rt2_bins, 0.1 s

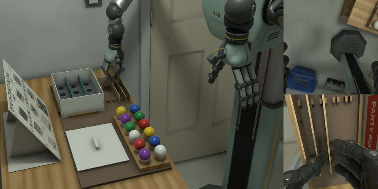R 314 -524 97, 9 -3 -100, 96 -25 10, 8, tips 0 -13 145, 23 12 146, 0 12 147, -23 12 146. L 396 295 447, 0 0 -100, 0 -100 0, 126, tips 0 76 145, 23 -74 147, 0 -74 147, -23 -74 147. Base. Camera 1145 987 1014, -47 -72 -51, -84 55 0

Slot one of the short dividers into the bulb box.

0 128 128 124 128 128 128 239 128 128 128 128 128 128 128 128 128 128 128 128 128 128 128 128 128 128 0 128 128 128 128 128 128 128 128 128 128 128 128 128 128 128
